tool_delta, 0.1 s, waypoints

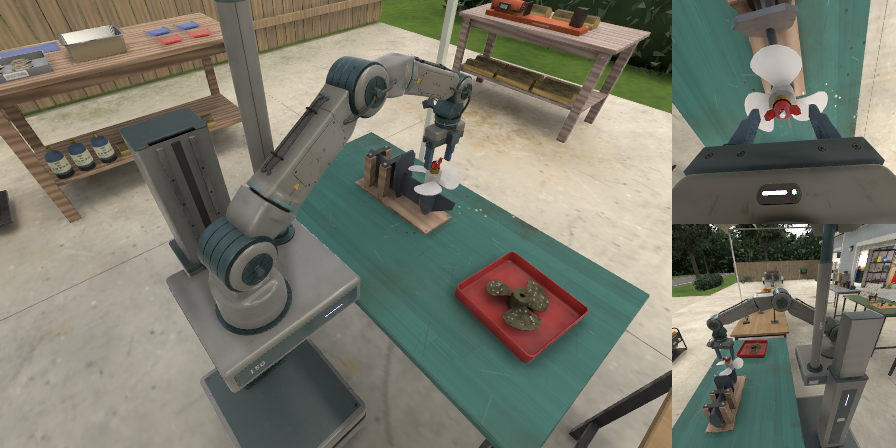R 297 597 858, 1 100 0, 85 -1 53, 70. Base. Camera 1590, -1 71 71, 100 1 0

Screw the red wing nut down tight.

R499496461500500500500 B500500500
